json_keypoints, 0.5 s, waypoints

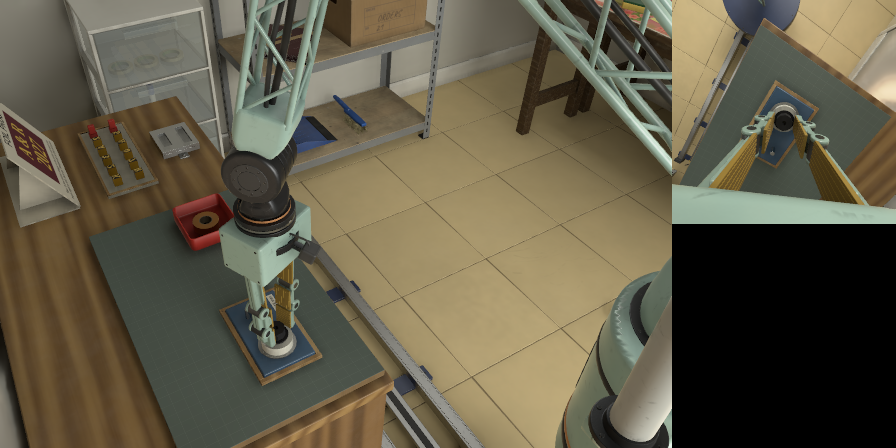R 457 458 85, 0 0 -100, -42 91 0, 39. Camera -187 709 921, 65 -37 -67, -50 -87 0
{"arm": {"points": [456.9, 458.1, 205.3, 469.1, 431.9, 85.2, 444.5, 485.1, 85.4]}}

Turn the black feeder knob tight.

{"arm": {"points": [457.0, 458.2, 205.2, 461.1, 449.5, 85.2, 452.8, 467.7, 85.3]}}
